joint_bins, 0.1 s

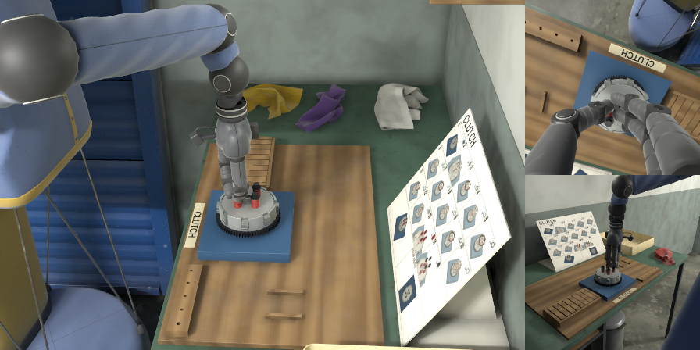R joints 121 34 -113 121 -72 18 58, 643 -127 929, 1 0 -100, -46 89 0, 0, tips 0 -9 176, 15 6 176, -15 11 179. Torso joints 553. Base. Camera 1049 -1318 1805, -23 80 -56, 96 26 -3

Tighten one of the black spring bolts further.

127 129 130 128 127 127 164 0 128 128 128 128 128 128 128 128 128 128 128 128 128
